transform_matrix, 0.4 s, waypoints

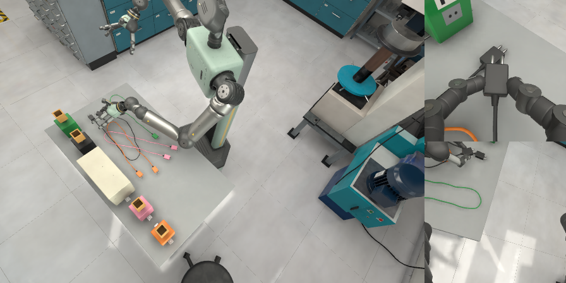R 442 -319 346, 66 20 -73, 59 -74 33, 126, tips 0 -76 145, 23 103 129, 0 74 147, -23 103 129. L 667 -128 61, 73 -40 -55, -50 -87 -3, 19, tips 0 20 144, 23 -76 146, 0 -17 146, -23 -86 142. Base. Camera 559 755 1220, -32 -35 -88, -88 44 14
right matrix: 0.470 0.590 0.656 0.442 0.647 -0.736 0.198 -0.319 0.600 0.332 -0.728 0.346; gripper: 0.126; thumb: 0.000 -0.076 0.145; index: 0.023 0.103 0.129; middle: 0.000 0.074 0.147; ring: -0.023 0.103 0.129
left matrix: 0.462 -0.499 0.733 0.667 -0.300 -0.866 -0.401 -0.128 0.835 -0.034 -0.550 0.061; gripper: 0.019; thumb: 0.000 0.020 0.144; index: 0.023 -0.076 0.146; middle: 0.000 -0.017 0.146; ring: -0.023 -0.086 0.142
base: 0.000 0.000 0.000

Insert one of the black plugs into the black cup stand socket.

right matrix: 0.470 0.590 0.657 0.442 0.647 -0.736 0.198 -0.319 0.600 0.332 -0.728 0.346; thumb: 0.000 -0.075 0.145
left matrix: 0.518 -0.229 0.824 0.673 -0.156 -0.973 -0.172 -0.086 0.841 -0.039 -0.539 0.062; gripper: 0.004; thumb: 0.000 0.002 0.137; index: 0.023 -0.077 0.146; middle: 0.000 0.010 0.133; ring: -0.023 -0.082 0.144
